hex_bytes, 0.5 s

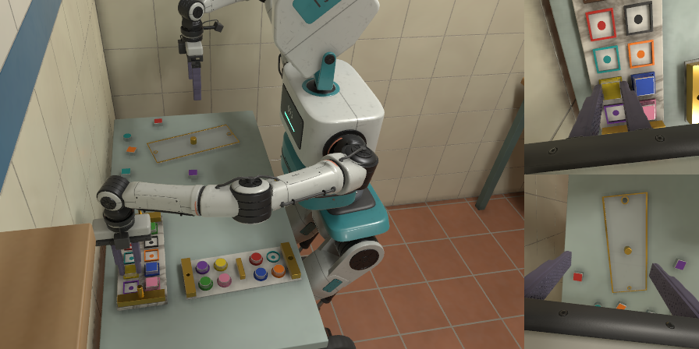R -185 813 1411, 0 100 0, 23 0 -97, 128. L -287 981 780, 0 100 0, 98 0 19, 29. Base. Camera 1014, 3 64 76, 100 -5 0

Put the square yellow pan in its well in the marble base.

8008008008008008000008007FF7FC800800800A80800800800
